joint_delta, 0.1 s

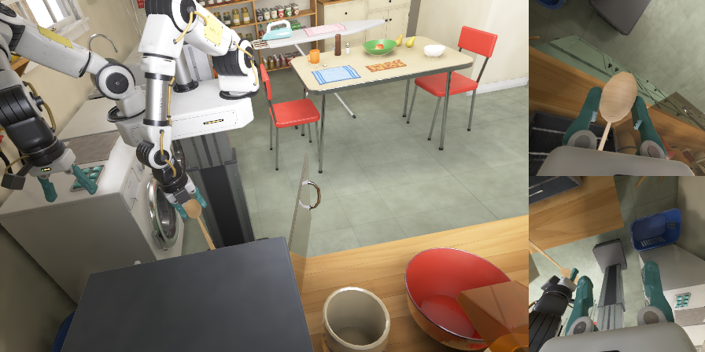R joints 62 42 74 107 135 -67 -152, 453 -212 371, 0 0 -100, 0 -100 0, 72. L joints -30 44 5 109 -19 37 69, 373 -4 192, -4 19 -98, -33 93 19, 40. Torso joints 922. Camera 1008 181 743, -79 2 -61, 13 98 -13

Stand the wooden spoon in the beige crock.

L532430495529533476520491
